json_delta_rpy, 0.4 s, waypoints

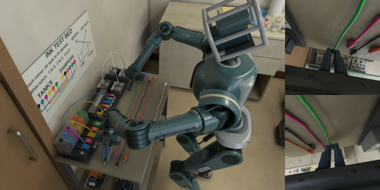R 489 -214 28, -2 -69 -73, 100 -2 0, 10. L 486 373 26, -3 68 -73, -100 -4 1, 10. Base. Camera 142 836 986, 22 -67 -71, -96 -28 -3

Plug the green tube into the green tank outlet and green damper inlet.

{"right": {"position": {"x": 26.8, "y": 7.1, "z": 108.1}, "rotation": {"roll": 17.2, "pitch": -0.4, "yaw": -18.0}, "grip": 0.00}, "left": {"position": {"x": 23.4, "y": -4.8, "z": 102.0}, "rotation": {"roll": -17.2, "pitch": -0.6, "yaw": 15.7}, "grip": 0.00}, "base": {"forward": -0.2, "left": 0.1, "turn_left": 0.0}}
